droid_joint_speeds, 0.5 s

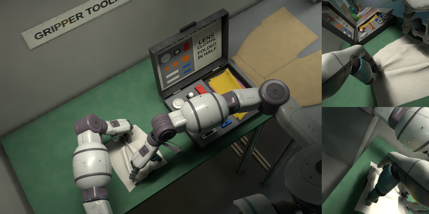R joints 129 -15 -90 80 103 -54 -16, 493 491 48, 0 0 -100, -30 95 0, 84, tips 21 -12 152, 22 129 153, 8 54 93. L joints 97 79 -55 87 119 -81 -68, 667 551 19, 0 0 -100, -30 95 0, 8, tips 22 -44 152, 30 -70 154, 6 -74 154. Torso joints 284. Base. Camera -41 510 1490, 48 -10 -87, -27 -96 -4

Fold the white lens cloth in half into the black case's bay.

[-0.02, 0.00, -0.01, 0.00, -0.01, 0.01, 0.00, 0.54, 0.001, 0.029, 0.000, 0.001, -0.034, 0.003, 0.000, 0.000, 0.000, 0.00, 0.00, 0.00, 0.00, 0.00, 0.00, 0.00, 0.90, 0.000, 0.000, 0.000, 0.000, 0.000, 0.000, 0.000, 0.000, 0.000, 0.000, 0.000, 0.000, 0.000]
